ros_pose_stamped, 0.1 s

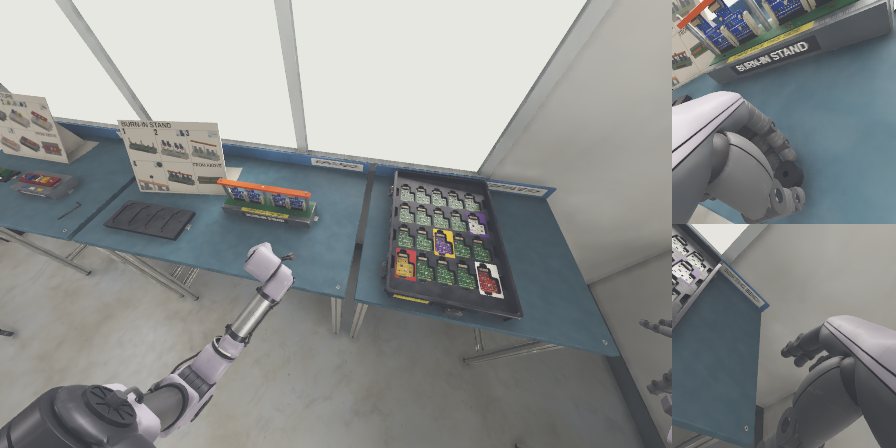R 593 -448 250, 30 -21 -93, 95 12 28, 96, tips 15 -12 123, 26 105 124, 5 106 125, -16 106 122, -40 102 103. L 409 428 18, -1 0 -100, -50 -87 1, 24, tips 15 -26 124, 22 -65 126, 5 -66 125, -11 -40 66, -27 -38 60. Base. Camera 222 39 744, 51 32 -80, 53 -85 0
right_pose: {position: {x: 0.5934, y: -0.4481, z: 0.2501}, orientation: {x: 0.664, y: 0.724, z: 0.027, w: 0.185}}
right_gripper: {position: 0.0960}
right_thumb: {thumb_x: 0.0150, thumb_y: -0.0121, thumb_z: 0.1231}
right_index: {index_x: 0.0259, index_y: 0.1054, index_z: 0.1244}
right_middle: {middle_x: 0.0050, middle_y: 0.1063, middle_z: 0.1253}
right_ring: {ring_x: -0.0161, ring_y: 0.1062, ring_z: 0.1217}
right_little: {little_x: -0.0397, little_y: 0.1020, little_z: 0.1032}
left_pose: {position: {x: 0.4087, y: 0.4283, z: 0.0175}, orientation: {x: 0.966, y: -0.257, z: -0.002, w: 0.003}}
left_gripper: {position: 0.0243}
left_thumb: {thumb_x: 0.0146, thumb_y: -0.0263, thumb_z: 0.1245}
left_index: {index_x: 0.0221, index_y: -0.0654, index_z: 0.1259}
left_middle: {middle_x: 0.0050, middle_y: -0.0659, middle_z: 0.1254}
left_ring: {ring_x: -0.0113, ring_y: -0.0399, ring_z: 0.0661}
left_little: {little_x: -0.0271, little_y: -0.0380, little_z: 0.0599}
base: {forward: 0.0000, left: 0.0000, turn_left: 0.000}

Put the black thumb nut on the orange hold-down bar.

right_thumb: {thumb_x: 0.0150, thumb_y: -0.0120, thumb_z: 0.1231}
left_pose: {position: {x: 0.4087, y: 0.4283, z: 0.0176}, orientation: {x: 0.966, y: -0.257, z: -0.002, w: 0.003}}
left_gripper: {position: 0.0063}
left_thumb: {thumb_x: 0.0166, thumb_y: -0.0439, thumb_z: 0.1190}
left_index: {index_x: 0.0216, index_y: -0.0571, index_z: 0.1224}
left_middle: {middle_x: 0.0050, middle_y: -0.0580, middle_z: 0.1220}
left_ring: {ring_x: -0.0113, ring_y: -0.0399, ring_z: 0.0641}
left_little: {little_x: -0.0271, little_y: -0.0380, little_z: 0.0579}
base: {forward: 0.0001, left: 0.0001, turn_left: 0.000}
